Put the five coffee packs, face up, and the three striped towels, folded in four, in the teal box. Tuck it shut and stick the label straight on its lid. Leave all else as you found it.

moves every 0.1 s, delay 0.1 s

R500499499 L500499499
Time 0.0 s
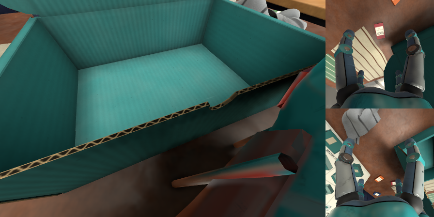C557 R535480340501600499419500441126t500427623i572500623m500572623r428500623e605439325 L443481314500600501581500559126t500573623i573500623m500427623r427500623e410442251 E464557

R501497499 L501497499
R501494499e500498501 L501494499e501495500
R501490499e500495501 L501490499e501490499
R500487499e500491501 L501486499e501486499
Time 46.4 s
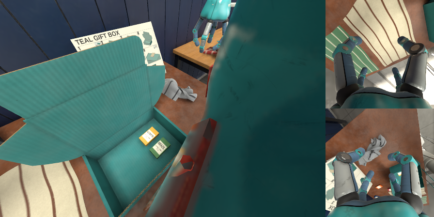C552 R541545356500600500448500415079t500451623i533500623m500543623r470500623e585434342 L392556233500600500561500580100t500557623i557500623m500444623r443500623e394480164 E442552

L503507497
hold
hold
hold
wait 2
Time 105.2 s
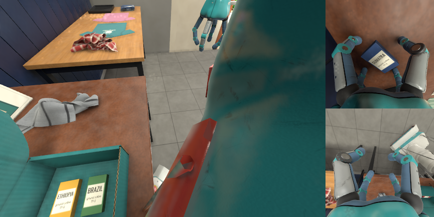C552 R541545357500600500448500415079t500451623i533500623m500543623r470500623e584433342 L347587155500600500575500566100t500557623i557500623m500443623r443500623e403491135 E442552

L500499499
hold
hold
hold
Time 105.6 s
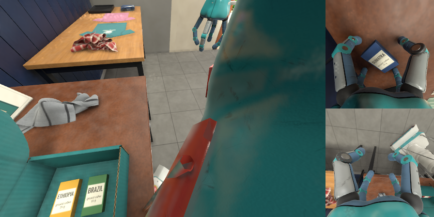C552 R541544357500600500448500415079t500451623i533500623m500543623r470500623e584433342 L347587155500600500575500566100t500557623i557500623m500443623r443500623e403491135 E442552

Lt500493500i495500500m500505500r505500500
hold
L501498500i495500500m500506500r505500500
Lt500499500i494500500m500506500r505500500
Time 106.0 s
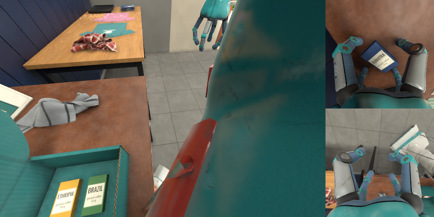C552 R541544357500600500448500415079t500451623i533500623m500543623r470500623e584433342 L347586155500600500575500566090t500550623i553500623m500447623r448500623e403491134 E442552

Li495500500m500506500r505500500
Lt500499500i494500500m500505500r505500500
Lt500498500i495500500m500506500r505500500
Lt500497500i495500500m500505500r505500500
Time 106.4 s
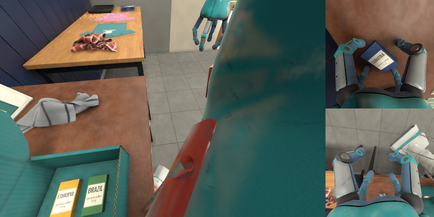C552 R541544357500600500448500415079t500451623i533500623m500543623r470500623e584433342 L347586155500600500575500566083t500550623i547500623m500454623r453500623e403491134 E442552

Lt500497500i495500500m500505500r505500500
Lt500496500i495500500m500505500r505500500
Lt500495500i495500500m500505500r505500500
Lt500495500i500500501m500505500r501500500
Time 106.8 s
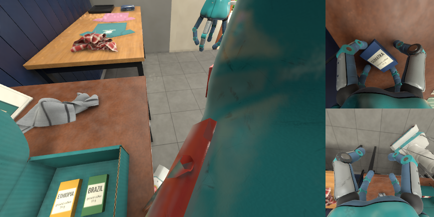C552 R541544357500600500448500415079t500451623i533500623m500543623r470500623e584433342 L347586155500600500575500566072t500545623i543500623m500459623r457500623e403491134 E442552

Lt500495500i501500500m500505500r499500500
Lt500495500m500505500
Lt500495500m500505500
Lt500495500m500505500
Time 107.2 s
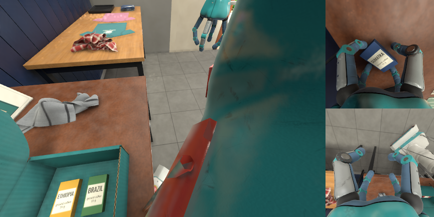C552 R541544357500600500448500415079t500451623i533500623m500543623r470500623e584433342 L347586155500600500575500566061t500539623i544500623m500465623r456500623e403491134 E442552

Lt500495500m500505500
Lt500496500m500505500
Lt500496500m500505500
Lt500496500m500505500
